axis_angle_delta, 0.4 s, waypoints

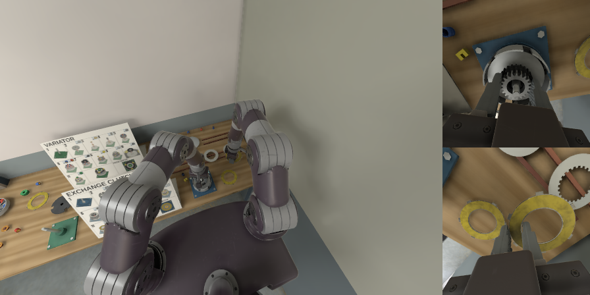R 441 -253 932, 0 1 -100, 80 -60 0, 21. L 387 -42 920, 0 0 -100, -41 -91 0, 45. Base. Camera 12 -26 1755, 54 -19 -82, -34 -94 0

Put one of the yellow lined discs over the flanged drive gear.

right position: 0.0 0.0 0.0; rotation: -0.98 -0.21 0.01 0.1; gripper: 1.0
left position: 0.0 -0.1 -0.1; rotation: 0.13 0.13 -0.98 0.5; gripper: 6.0
base: 0.0 0.0 0.0
